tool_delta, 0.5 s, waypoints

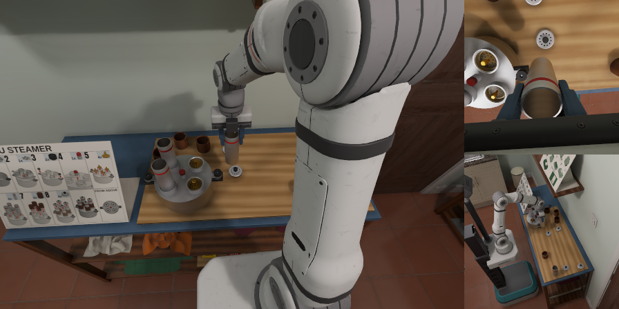R -1 499 477, 1 100 0, 100 -1 6, 47. Base. Camera 753, 0 77 64, 100 0 0

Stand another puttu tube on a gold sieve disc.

R516383500501500500486 B500500500
